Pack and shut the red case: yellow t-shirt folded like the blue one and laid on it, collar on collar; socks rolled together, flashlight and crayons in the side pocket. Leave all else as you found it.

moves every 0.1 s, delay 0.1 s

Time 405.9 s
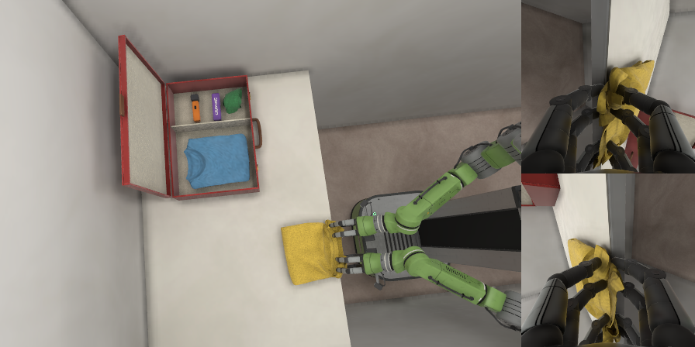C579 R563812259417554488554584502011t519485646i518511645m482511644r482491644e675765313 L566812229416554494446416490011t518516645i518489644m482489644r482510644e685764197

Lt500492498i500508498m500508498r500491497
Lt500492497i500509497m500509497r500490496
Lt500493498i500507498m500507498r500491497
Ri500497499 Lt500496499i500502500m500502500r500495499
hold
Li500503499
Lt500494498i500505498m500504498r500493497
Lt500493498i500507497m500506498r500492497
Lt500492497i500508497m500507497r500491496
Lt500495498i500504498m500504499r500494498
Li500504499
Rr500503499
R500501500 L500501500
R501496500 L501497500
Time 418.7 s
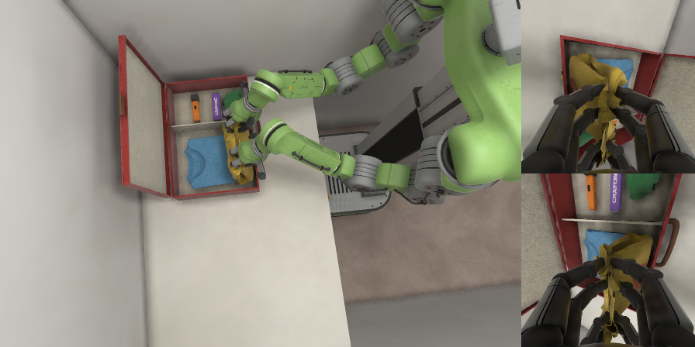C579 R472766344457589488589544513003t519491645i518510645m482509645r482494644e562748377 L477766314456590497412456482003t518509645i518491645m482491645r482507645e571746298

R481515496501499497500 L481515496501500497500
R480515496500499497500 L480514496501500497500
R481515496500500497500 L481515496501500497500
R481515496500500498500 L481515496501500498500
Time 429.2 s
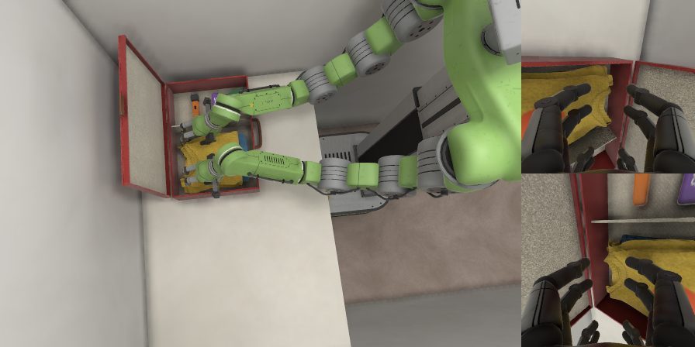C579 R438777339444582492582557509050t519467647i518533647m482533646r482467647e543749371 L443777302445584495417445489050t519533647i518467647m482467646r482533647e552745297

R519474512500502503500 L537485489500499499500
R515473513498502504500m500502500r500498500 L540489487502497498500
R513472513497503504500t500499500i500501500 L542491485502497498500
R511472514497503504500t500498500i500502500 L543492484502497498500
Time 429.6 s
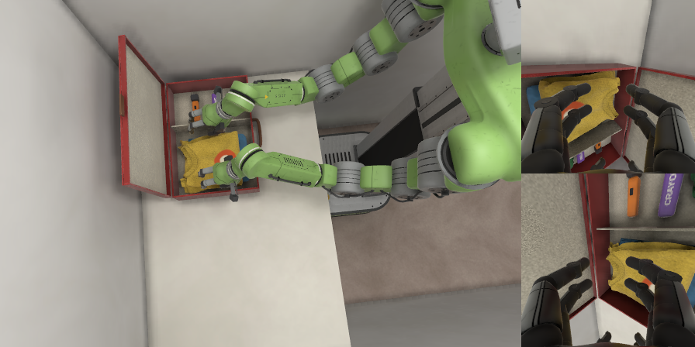C579 R446765344440579493579561506051t519466647i518533647m482533646r482467647e549751373 L458770298446584494417446488050t519533647i518467647m482467646r482533647e563748294

R511473514498503505500m500501500r500499500 L543493484501497498500
R511473514498503505500i500502500m500502500r500498500 L543493484501497498500
R512472513497503505500 L544493484502497499500
R512472514497503505500t500499500 L544493484502497499500
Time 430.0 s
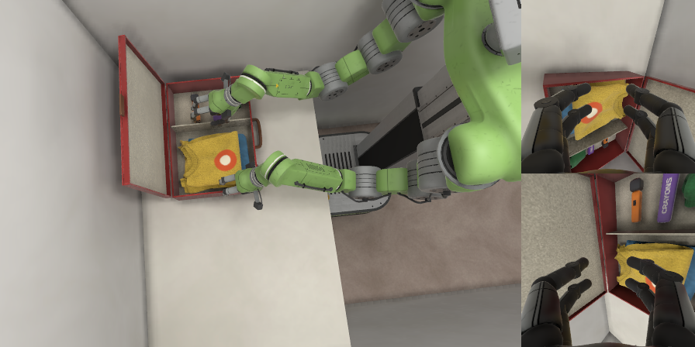C579 R451753350434575492575566501054t519465647i518535647m482535646r482465647e552752375 L476766291447585494417447484050t519533647i518467647m482467646r482533647e576751292

R512472514497502504500i500501500r500499500 L544493483502496498500
R511472513498502504500t500498500i500502500m500502500r500498500e498497502 L544493484501496498500e532495498
R511472513498503505500 L543493484501497498500
R511473513497503505500t500498500i500502500 L543493484502497498500
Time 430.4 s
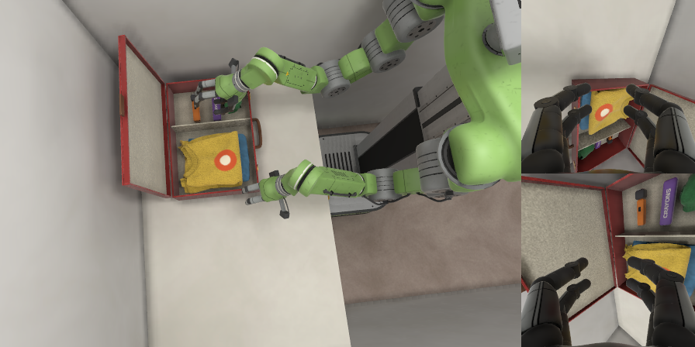C579 R455741355429570491570571495056t519464647i518536647m482536646r482464647e553751377 L494762285448585494417448478050t519533647i518467647m482467646r482533647e591752290

R512473514497503504500 L544493484502497498500
R509478511498502503500 L535495488501497498500
R505490505499501502500 L518499494
hold
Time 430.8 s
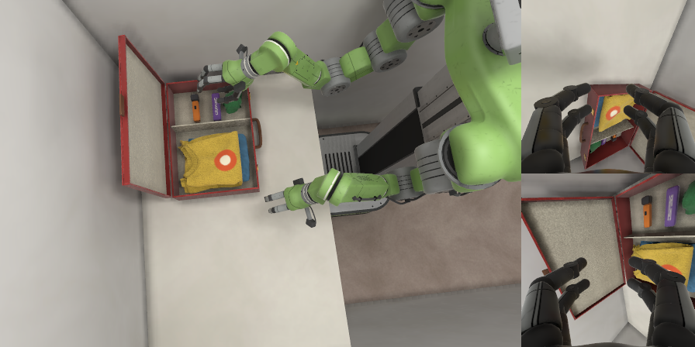C579 R460730360424565492565575490059t519462647i518538647m482537646r482463647e554750379 L511759279450586495417450474050t519533647i518467647m482467646r482533647e604750291

L500502499
R500501500 L500501499500500500500
L501501500
hold
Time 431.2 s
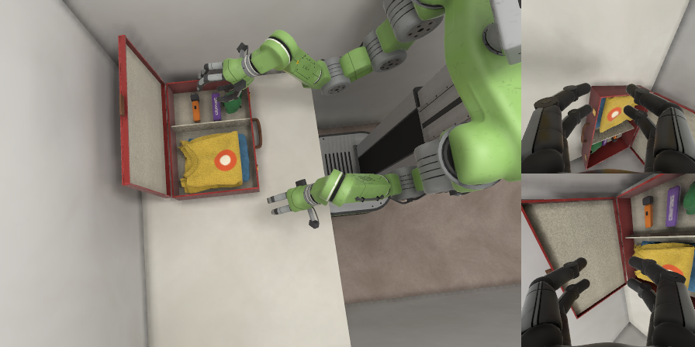C579 R459729360424564492565575490059t519462647i518538647m482537646r482463647e554750379 L512759278451587494417451473050t519533647i518467647m482467646r482533647e605750291

hold
R488493495501499500500i500499500m500499500r500501500
R474487490502498500500t500506499i500492499m500492499r500508499
R467484487503498500500t500502500i500498500m500498500r500502500
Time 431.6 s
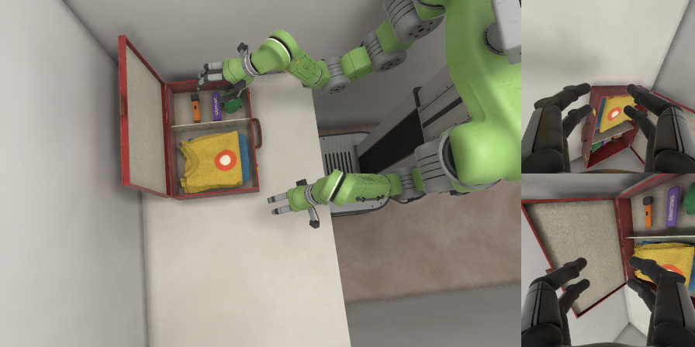C579 R458728360424564492565576490059t519462647i518538647m482537646r482463647e552749378 L512759278450587494417451473050t519533647i518467647m482467646r482533647e605750291

R467485486503498500500t500506499i500492499m500492499r500508499
R469484486503497500500t500514498i500480496m500481496r500520496
R470483487502497500500t500501500i500499500m500500501r500501500
R470482487502498500500t500506499i500492499m500493499r500507499
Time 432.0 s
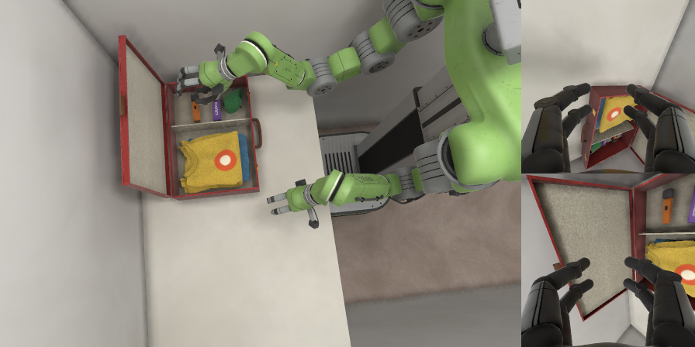C579 R444722354425565492566575496042t519470646i518528645m482528645r482472645e540740374 L511759278451587494417451473050t519533647i518467647m482467646r482533647e605750291

R469483487502498500500t500497501i500507502m500507502r500492502
R468483487503497501500r500496501
R468484487503497501500t500499501i500503501m500503501r500497501
R469484487502498500500
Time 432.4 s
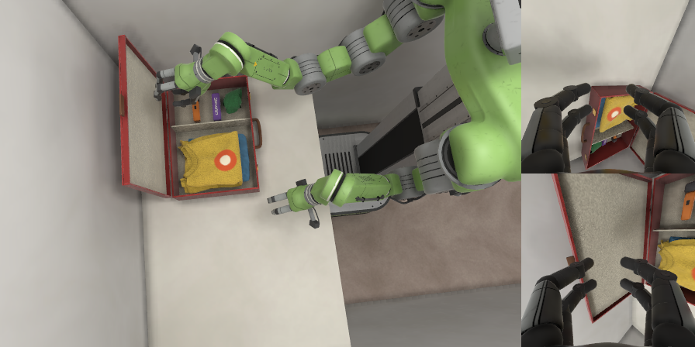C579 R430715349426566492567575501039t519472646i518527646m482527646r482473646e529728370 L512759278450587494417451473050t519533647i518467647m482467646r482533647e605750291

R469483487502498500500t500502500i500498500m500498500r500502500
R469482487502497501500t500503499i500495499m500495499r500505499
R471484488502497501500t500512497i500482495m500482495r500518495
R483490493t500502500i500497500m500497500r500503500
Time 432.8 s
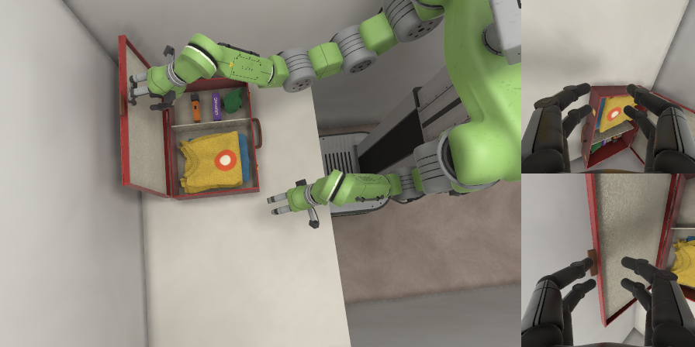C579 R417708343426567492567574506037t519473646i518526646m482527646r482474646e520715366 L512759278451587494417451473050t519533647i518467647m482467646r482533647e605750291

R495496497t500510498i500487496m500486496r500513496
Rt500494502i500509503m500509503r500491503
R502500501500500501500
Rt500493502
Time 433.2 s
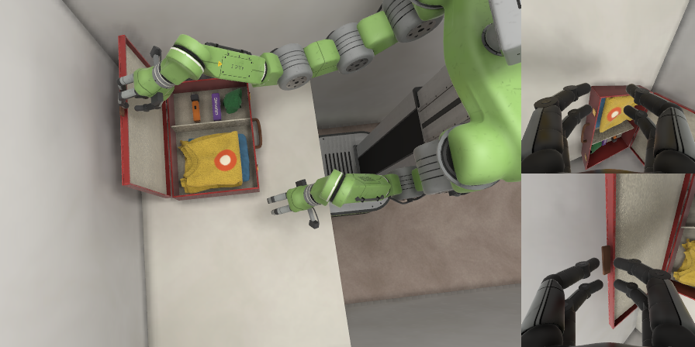C579 R412705341426567492567574507018t519481645i518515644m482515644r482484644e517710365 L512759278451587494417451473050t519533647i518467647m482467646r482533647e605750291

Ri500505501
R499502500t500498500i500503500m500503500r500497500
R497504500t500498500i500503500m500503500r500497500
R496504500m500502500
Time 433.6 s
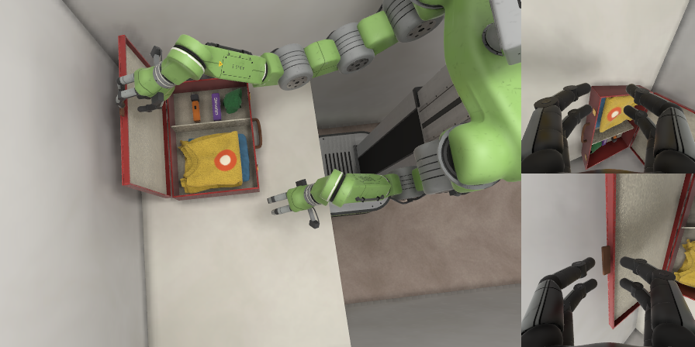C579 R412705341426567492566574507036t519474647i518526647m482526647r482474647e517710365 L512759278451587494417451473050t519533647i518467647m482467646r482533647e605750291

R497504500
R497505500
R496506500
R494506501
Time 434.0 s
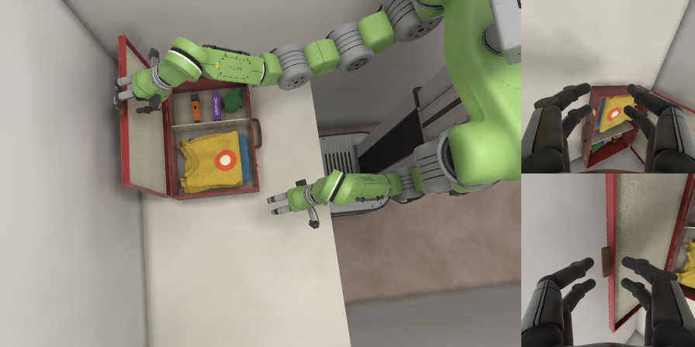C579 R410707341426567492567574507039t519472647i518528647m482528647r482472647e517709365 L512759278451587494417451473050t519533647i518467647m482467646r482533647e605750291

R495506500
hold
R500502500
R501500501
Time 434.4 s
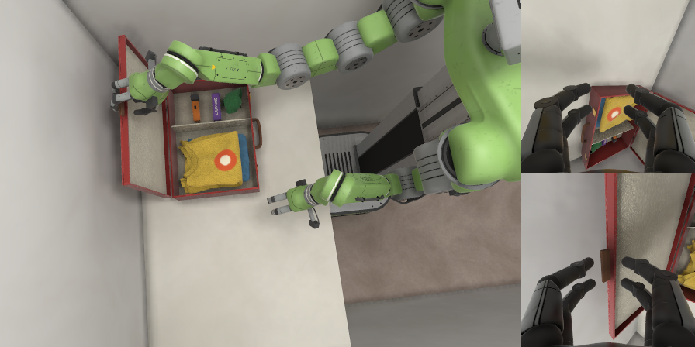C579 R407709340426567492567574507039t519472647i518528647m482528647r482472647e516709365 L512759278451587494417451473050t519533647i518467647m482467646r482533647e605750291

hold
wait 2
R498503500
R495506500
R494507500
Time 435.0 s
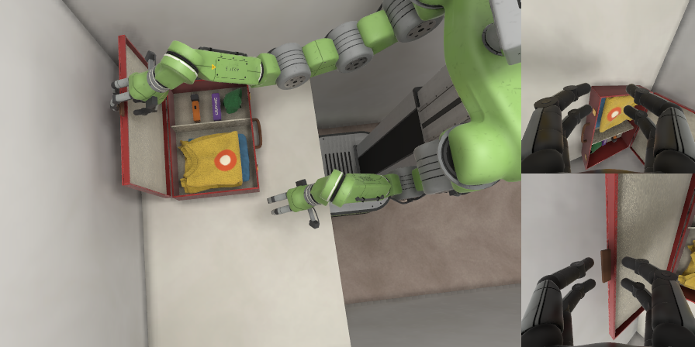C579 R407710340426567492566574507039t519472647i518528647m482528647r482472647e516709365 L512759278451587494417451473050t519533647i518467647m482467646r482533647e605750291

R494508500
R494508500
R494507500
R494507500
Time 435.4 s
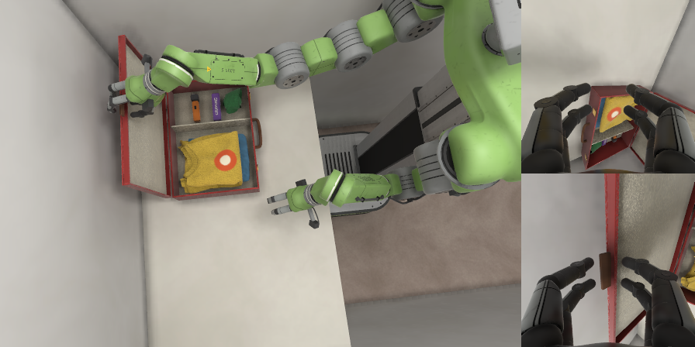C579 R403713340426567492567574507039t519472647i518528647m482528647r482472647e515708365 L512759278451587494417451473050t519533647i518467647m482467646r482533647e605750291

R495507500
R501505501
R507501502
R511500502
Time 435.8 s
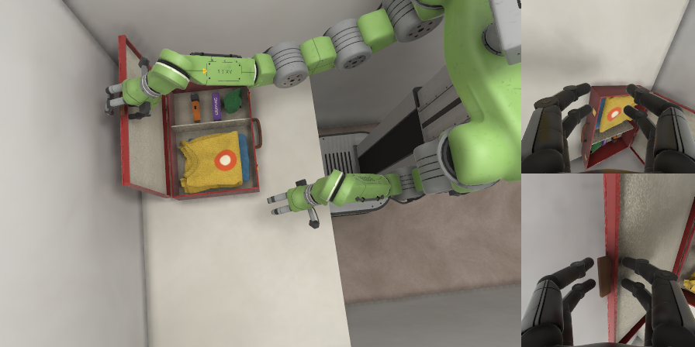C579 R401715340426567492567574507039t519472647i518528647m482528647r482472647e514707366 L512759278451587494417451473050t519533647i518467647m482467646r482533647e605750291

R511499502
R511500501
R511500501
R513501502
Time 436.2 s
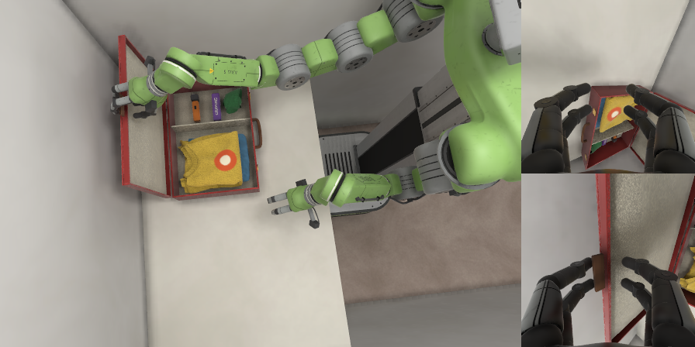C579 R405715340426567492566575507040t519472647i518528647m482528647r482472647e516711366 L512759278451587494417451473050t519533647i518467647m482467646r482533647e605750291

R515501502
R517501502r500502500
R517502502
R516503502t500503499
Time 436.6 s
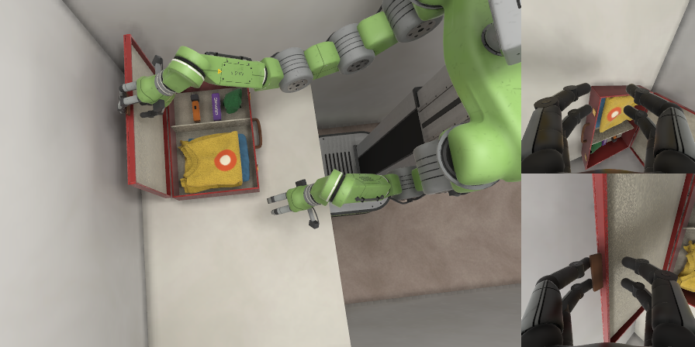C579 R410715341426566492566575507041t519470647i518528647m482528647r482470647e519716366 L512759278451587495417451473050t519533647i518467647m482467646r482533647e605750292

R516504502r500503499
R516504502t500504499
R516504502r500504499
R516505502i500496499m500496499r500505499
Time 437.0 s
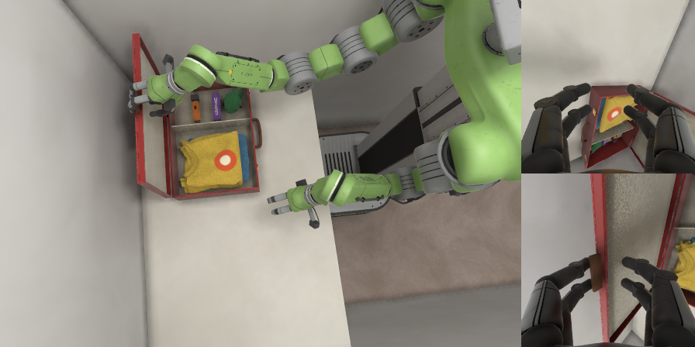C579 R417715342426566492566575507041t519470647i518528647m482528647r482471647e522720366 L512759278451587495417451473050t519533647i518467647m482467646r482533647e605750291

R516505503t500506499i500491498m500491498r500509498
R516506503i500491498
R515504502t500506499m500494499r500506499
R510504502r500503500
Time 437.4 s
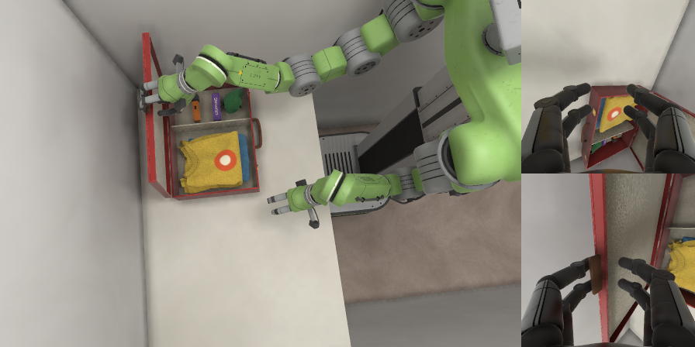C579 R423716342426566492566575507031t519474646i518521645m482521645r482476645e526725367 L512759278451587495417451473050t519533647i518467647m482467646r482533647e605750291

Rt500502500i500500501m500500501
Ri500501501m500501501r500501501
Rt500501500i500502501m500502501
R501503501r500500501
R508505501t500500501i500502500m500502500r500499500
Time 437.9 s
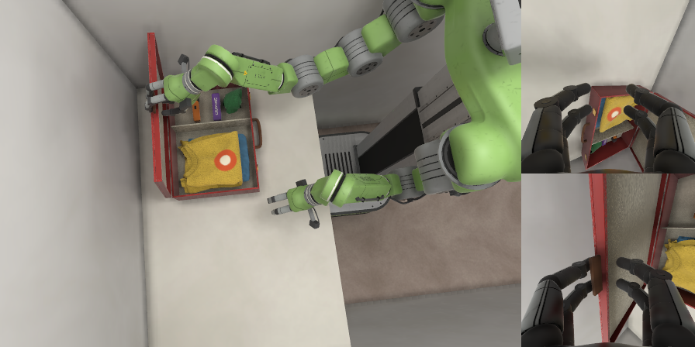C579 R425717342426566492566575507029t519475646i518520646m482520646r482477646e527726367 L512759278451587494417451473050t519533647i518467647m482467646r482533647e605750291

R515507502
R520509503t500501500i500502501
R521509503
R520510503m500501500
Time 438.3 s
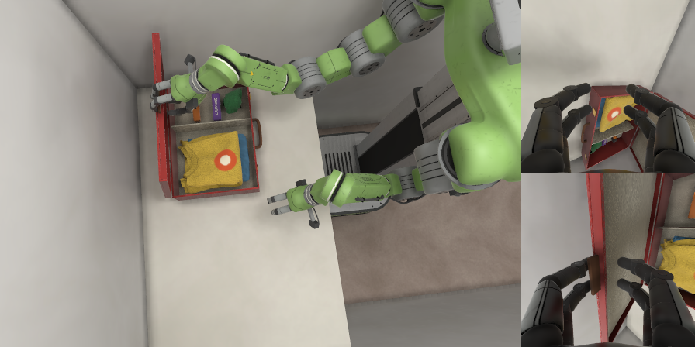C579 R430718343425566492566575507033t519472647i518522646m482522646r482474646e530730367 L512759278451587495417451473050t519533647i518467647m482467646r482533647e605750291

R519511503
R518512503
R518514503500500500500
R518516503
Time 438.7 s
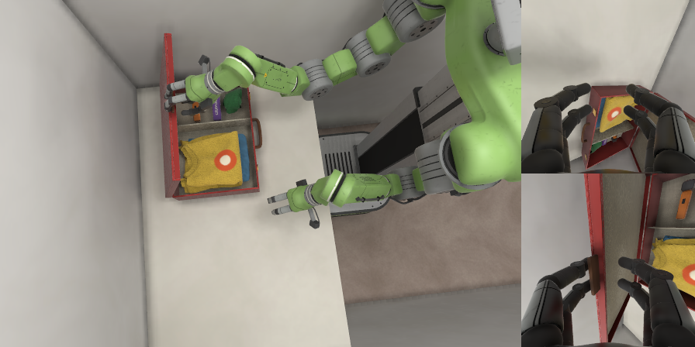C579 R439720344425566491565575507035t519472647i518523647m482522646r482473646e536735368 L512759278451587495417451473050t519533647i518467647m482467646r482533647e605750291

R518517503500500500500
R516518503
R516519503500500500500
R515520503
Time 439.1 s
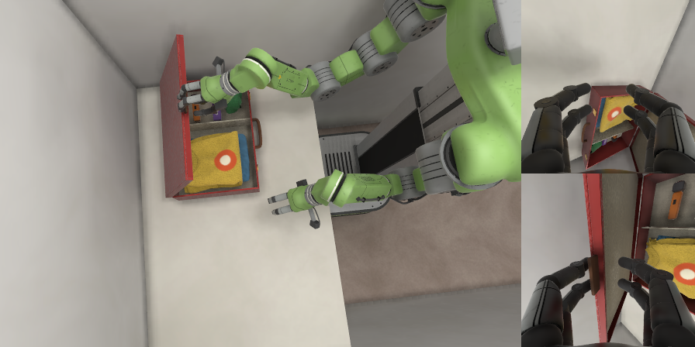C579 R447723345423563491563577507036t519471647i518523647m482522646r482472646e543741370 L512759278450587495417451473050t519533647i518467647m482467646r482533647e605750291

R514522503500501499500
R512523503
R512524503501500499500
R511525503
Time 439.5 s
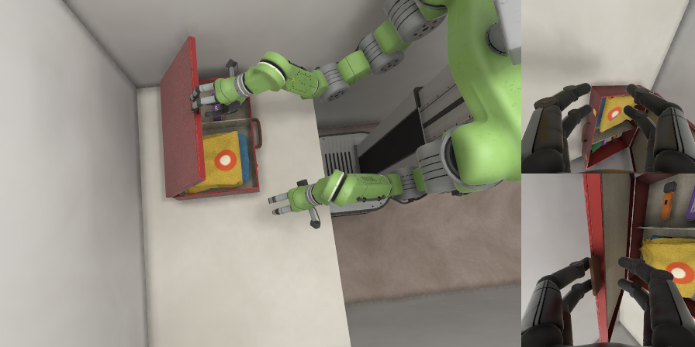C579 R455728345421561491561579506036t519471647i518523647m482522646r482472646e551747372 L512759278450587495417451473050t519533647i518467647m482467646r482533647e605750291

R511526503500501498500
R510527502500501499500
R508529502500500500500
R508528502500500500500
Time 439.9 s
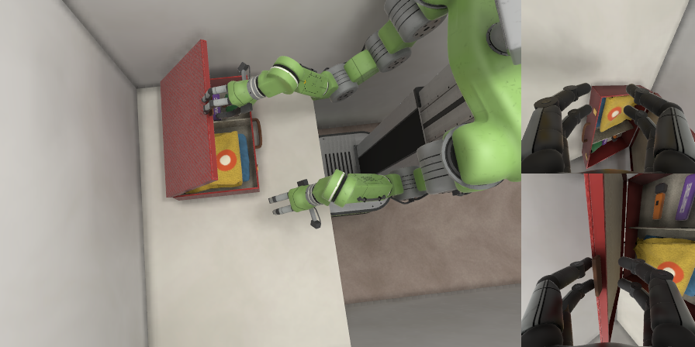C579 R462733346420559491558581506035t519472647i518523647m482522646r482473645e559753375 L513759278450587495417451473050t519533647i518467647m482467646r482533647e605750291

R512519503500500502500
R516516502500500503500
R517516502500500503500
R516517502500500503500
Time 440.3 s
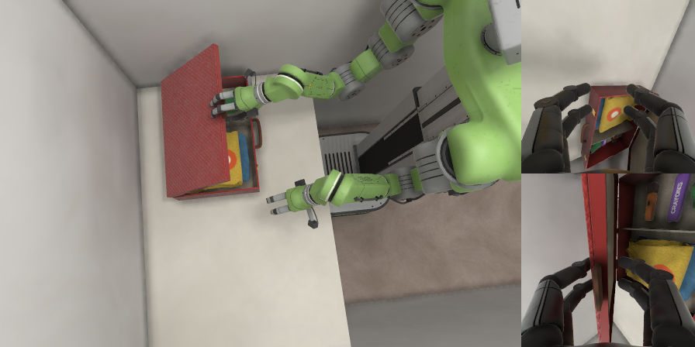C579 R465743347418557491557582507032t519474647i518523647m482522646r482474646e569759378 L511759278451587494417451473050t519533647i518467647m482467646r482533647e605750291

R514519502500500503500
R512519502499500503500
R511519502499500503500
R512520502500500503500
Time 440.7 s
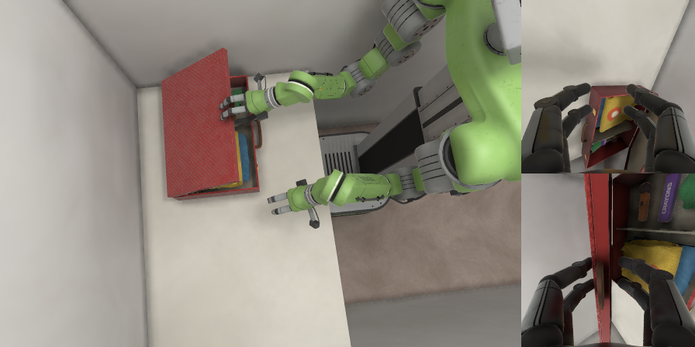C579 R471750348416553490553585506032t519474647i518523647m482522646r482474646e579763383 L512759278451587494417451473050t519533647i518467647m482467646r482533647e605750291

R512518501500500503500
R508511501
hold
R501501501500500501500t500498500i500503500m500504501r500498500
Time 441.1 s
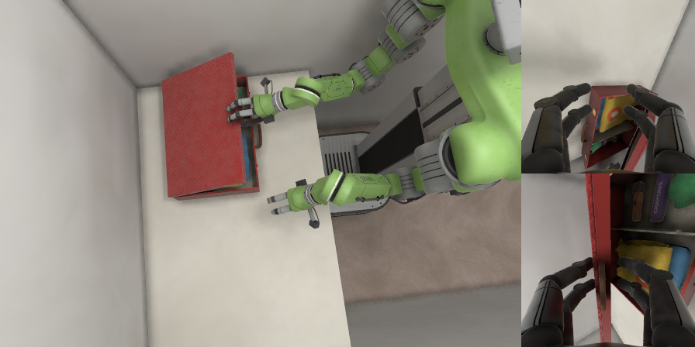C579 R475756348414550490550586506032t519474647i518523647m482522646r482475646e587765387 L512759278451587494417451473050t519533647i518467647m482467646r482533647e605750291

Ri500505500m500506501r500497500
R501501500t500498500i500505500
R502502500m500503500
R505509501500500501500
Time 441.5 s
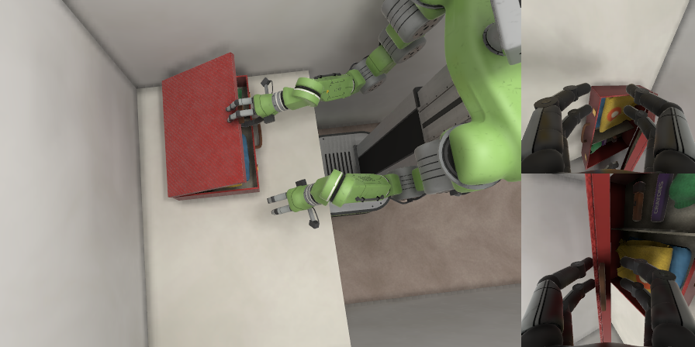C579 R475756348414550490549587506038t519473647i518526647m482527647r482473646e587765387 L512759278451587494417451473050t519533647i518467647m482467646r482533647e605750291

R508516501500500502500
R509521501499500503500
R509520501499500504500
R510521501499500504500
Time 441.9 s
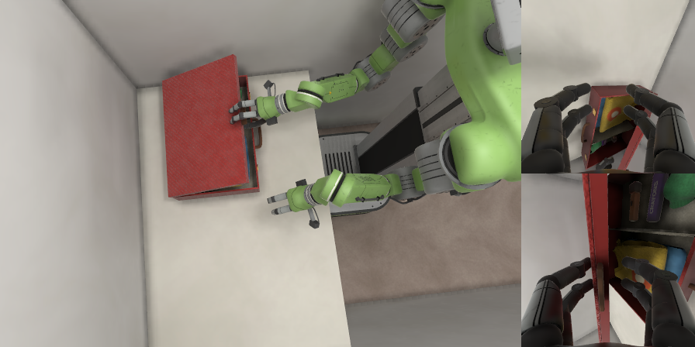C579 R478761348413548490547588505040t519472647i518528647m482528647r482471646e592766390 L512759278451587494417451473050t519533647i518467647m482467646r482533647e605750291

R509520501500500503500
R508520501500500502500
R507518501500500502500
R506518501500500502500
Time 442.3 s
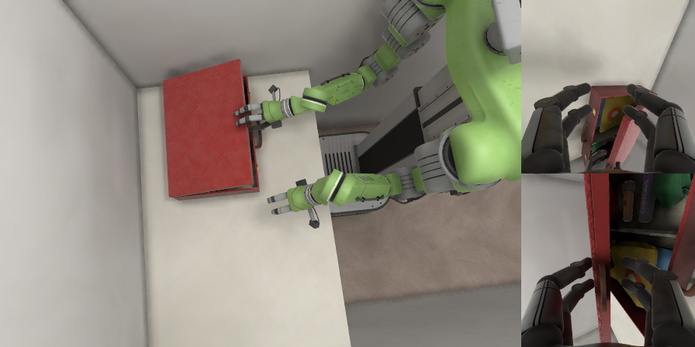C579 R481769349411544490543590505040t519472647i518528647m482528647r482471646e599766394 L512759278451587494417451473050t519533647i518467647m482467646r482533647e605750291

R505517501500500502500
R505518501
R506517501499500501500
R507513501
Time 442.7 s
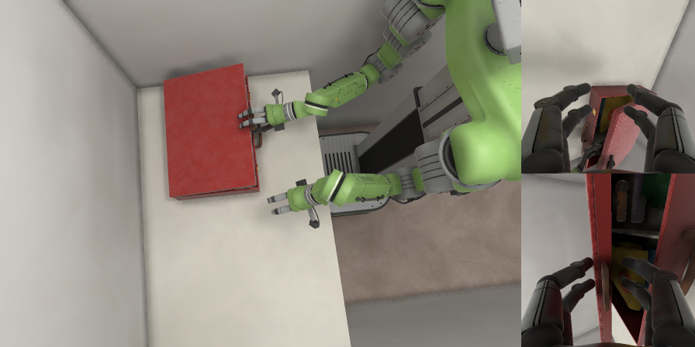C579 R483776349410542490541591505040t519472647i518528647m482528647r482471646e602766397 L512759278451587494417451473050t519533647i518467647m482467646r482533647e605750291

R507508501500500501500
R507505501
R507504501
R507503501t499501500
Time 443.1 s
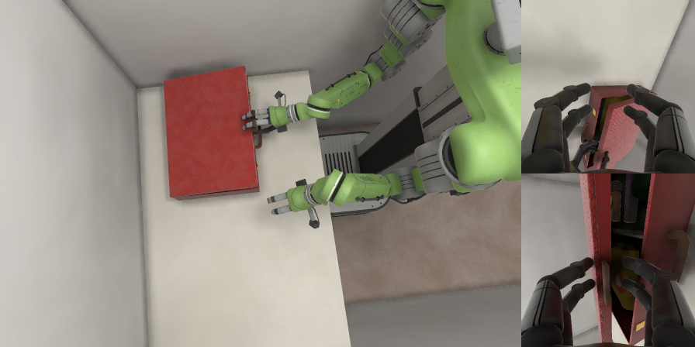C579 R486780349409541490540591505040t519472647i518528647m482528647r482471646e605766399 L512759278451587494417451473050t519533647i518467647m482467646r482533647e605750291

R507502501
R507502501
R506502501
R504504500
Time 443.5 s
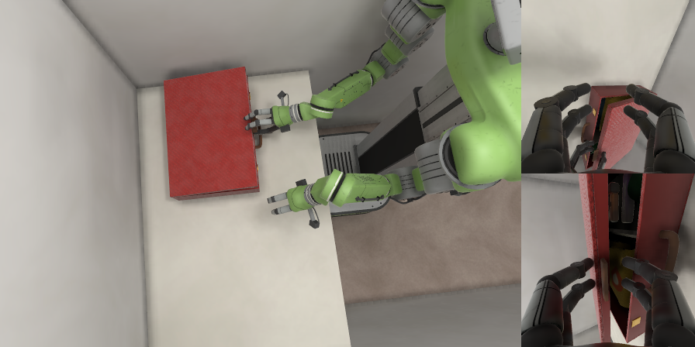C579 R488780350409541490540591505040t518472647i518528647m482528647r482471646e607765401 L512759278451587494417451473050t519533647i518467647m482467646r482533647e605750291

R502506500t501501500
R502507500
R502508500
R501508500t500501499
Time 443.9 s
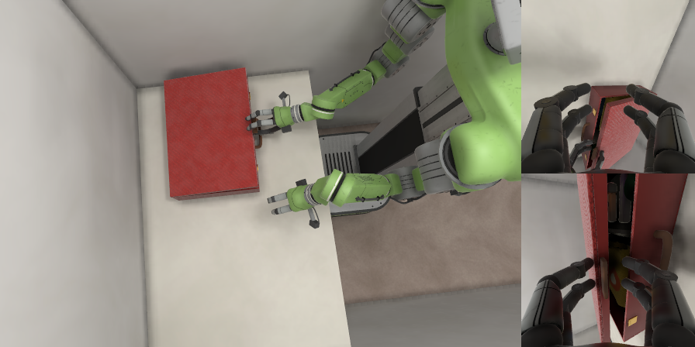C579 R489782350409540490540591504040t518472647i518528647m482528647r482472646e607765402 L512759278451587494417451473050t519533647i518467647m482467646r482533647e605750291

R501508501
R501507501
R501507500
R501507500
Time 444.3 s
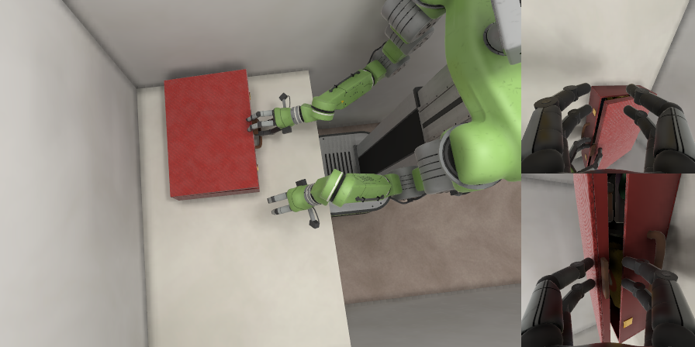C579 R490785350409541490540591505039t518473646i518528647m482528647r482472646e608765402 L512759278451587494417451473050t519533647i518467647m482467646r482533647e605750291

R501507500
R501507500t500499501
R500507500
R500507500
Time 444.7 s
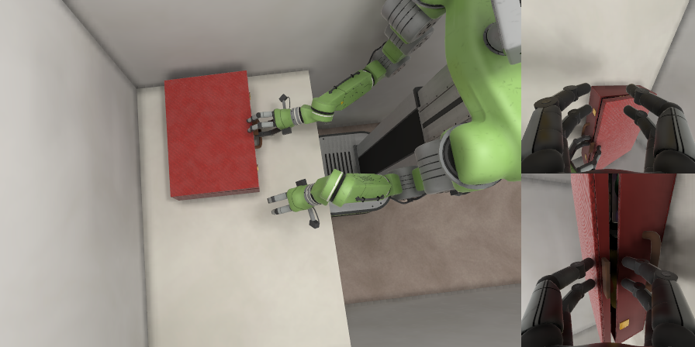C579 R490787350409540490540591505039t518473646i518528647m482528647r482472646e608765402 L512759278451587494417451473050t519533647i518467647m482467646r482533647e605750291

R501506500
R501504500
hold
hold
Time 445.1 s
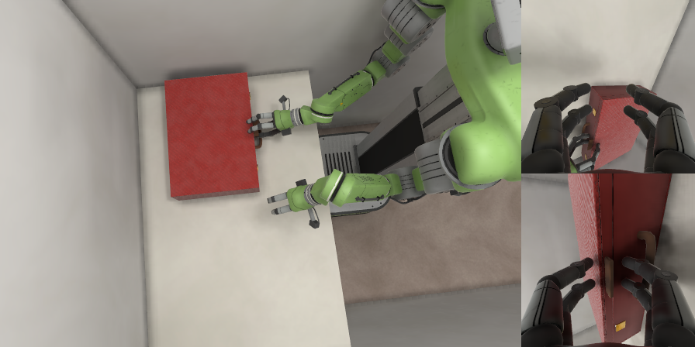C579 R490790350409540490540591505040t518472647i518528647m482528647r482472646e608765402 L512759278451587494417451473050t519533647i518467647m482467646r482533647e605750291

hold
R509501501
R517500502
R522500503
R521498503t500498500i500503500m500503500r500498500
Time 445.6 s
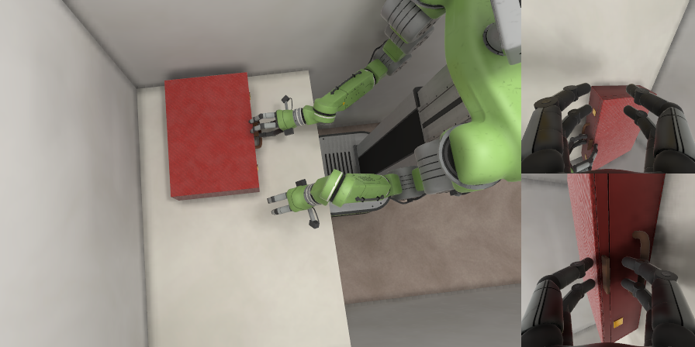C579 R493790350409541490540591505040t518472647i518528647m482528647r482472646e610764405 L512759278451587494417451473050t519533647i518467647m482467646r482533647e605750291

R519491502500500497500t500497500
R516483502501500494500t500498500m500502500
R514478501501500493500t500496500i500504500m500504500r500496500
R514477501501500493500t500498500i500502500m500502500r500497500
